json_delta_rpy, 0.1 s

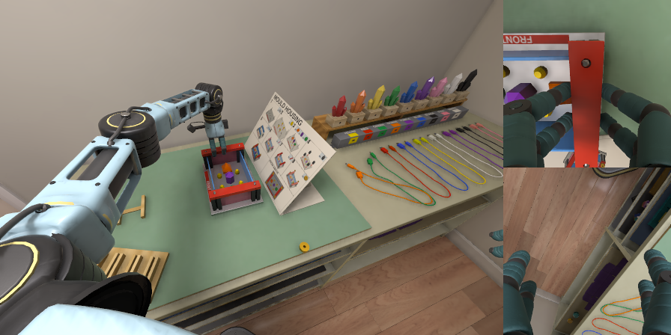R 432 -339 274, 0 0 -100, 24 97 0, 112, tips 19 -66 131, 19 66 131, -19 66 131, -19 -66 131. L 600 421 103, -1 -2 -100, 74 68 -2, 22, tips 18 18 130, 19 -20 131, -19 -20 131, -19 19 130. Base. Head 27 45. Camera 127 37 603, 63 32 -71, 45 -89 0

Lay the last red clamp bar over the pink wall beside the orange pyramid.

{"left": {"position": {"x": -0.4, "y": 0.6, "z": -1.3}, "grip": 0.07}}
